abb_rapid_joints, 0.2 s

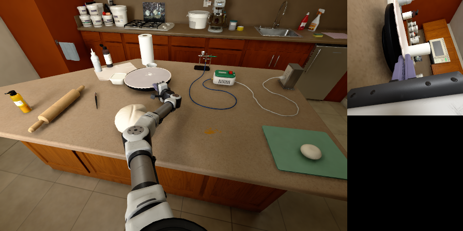R joints -26 77 95 51 9 -61 -12, 1084 117 985, 83 56 -7, 5 5 100, 3. Torso joints 681. Base. Head 0 42. Camera 254 0 1480, 74 0 -67, 0 -100 0
MoveAbsJ [-25.8,77.2,95.0,51.4,9.0,-60.9,-12.3], vmax, fine, tool0;
g_MoveTo 3.1;
Set_torso [681.1];
Set_base [0.0,0.0,0.0];
Set_head [0.0,41.9];

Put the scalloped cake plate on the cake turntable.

MoveAbsJ [-24.1,77.3,94.2,47.5,8.0,-58.7,-12.2], vmax, fine, tool0;
g_MoveTo 0.0;
Set_base [-0.1,0.0,0.0];
